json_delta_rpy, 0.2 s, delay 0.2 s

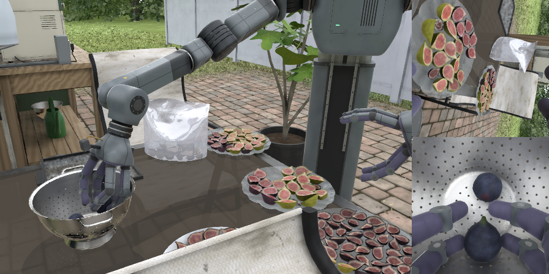R 815 -617 76, 39 -21 -90, -46 -89 0, 21, tips 22 -22 173, 22 18 173, -22 33 176, -22 -27 175. L 539 3 188, -19 -89 -43, -9 -42 90, 144, tips 22 82 176, 22 -82 176, -22 -82 176, -22 82 176. Camera 1460 -146 547, -89 -26 -37, -28 96 0

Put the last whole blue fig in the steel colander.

{"right": {"grip": 0.61, "thumb": {"thumb_x": 0.0, "thumb_y": -43.3, "thumb_z": 6.2}, "index": {"index_x": 0.0, "index_y": 43.3, "index_z": 6.2}, "middle": {"middle_x": 0.0, "middle_y": 47.0, "middle_z": 6.0}, "ring": {"ring_x": 0.0, "ring_y": -43.2, "ring_z": 6.2}}}
